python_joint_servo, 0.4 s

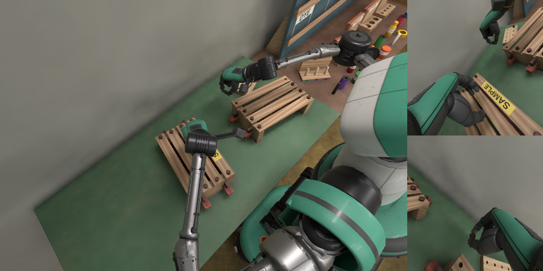R joints 94 41 -83 111 45 -71 68, 570 -48 149, 17 6 -98, 97 15 18, 2, tips 15 36 125, 16 61 126, 7 44 68, -10 41 60, -21 40 54. L joints 94 81 -72 131 83 -63 23, 450 200 190, 4 -4 -100, -86 50 -5, 42, tips 15 -18 125, 24 -75 125, 6 -75 126, -10 -40 66, -21 -39 60. Torso joints 203. Base. Camera 157 421 828, 41 -32 -85, -69 -72 -6
right.servo_j([1.643, 0.709, -1.447, 1.946, 0.787, -1.248, 1.182])
right.gripper.move(0.002)
right.move_thumb(0.015, 0.036, 0.125)
right.move_index(0.016, 0.061, 0.126)
right.move_middle(0.007, 0.044, 0.068)
right.move_ring(-0.010, 0.041, 0.060)
right.move_little(-0.021, 0.040, 0.054)
left.servo_j([1.640, 1.411, -1.249, 2.294, 1.453, -1.091, 0.409])
left.gripper.move(0.042)
left.move_thumb(0.015, -0.018, 0.125)
left.move_index(0.024, -0.075, 0.125)
left.move_middle(0.006, -0.075, 0.126)
left.move_ring(-0.010, -0.040, 0.066)
left.move_little(-0.021, -0.039, 0.060)
torso.move(0.203)
base.move(0.000, 0.000, 0.000)

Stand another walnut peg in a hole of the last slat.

right.servo_j([1.606, 0.819, -1.402, 2.031, 0.826, -1.173, 1.338])
right.gripper.move(0.000)
right.move_thumb(0.015, 0.041, 0.123)
right.move_index(0.016, 0.055, 0.125)
right.move_little(-0.021, 0.040, 0.055)
left.servo_j([1.642, 1.411, -1.247, 2.295, 1.455, -1.093, 0.410])
left.move_thumb(0.016, -0.018, 0.125)
left.move_middle(0.006, -0.074, 0.126)
